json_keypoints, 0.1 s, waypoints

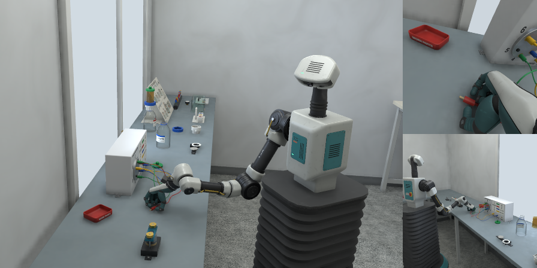R 553 -349 -2, 25 14 -96, 48 -88 0, 14, tips 18 26 106, 18 67 107, 7 44 74, -10 40 66, -21 39 59. Base. Camera 1118 1148 896, -44 -84 -32, -89 45 5
{"arm": {"points": [522.1, -365.7, 113.0, 544.5, -333.9, -1.8, 560.8, -363.7, -1.8], "thumb": [17.7, 26.4, 106.5], "index": [17.6, 67.0, 107.4], "middle": [6.6, 43.7, 73.9], "ring": [-9.8, 40.2, 65.7], "little": [-21.4, 39.3, 59.4]}, "base": [0.0, 0.0, 0.000]}

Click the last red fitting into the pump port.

{"arm": {"points": [521.4, -366.3, 110.6, 544.0, -334.9, -4.3, 560.0, -364.1, -4.3], "thumb": [17.6, 26.2, 106.5], "index": [17.7, 67.1, 107.4], "middle": [6.6, 43.9, 73.4], "ring": [-9.8, 40.2, 65.4], "little": [-21.0, 39.3, 59.5]}, "base": [0.2, 0.3, 0.000]}
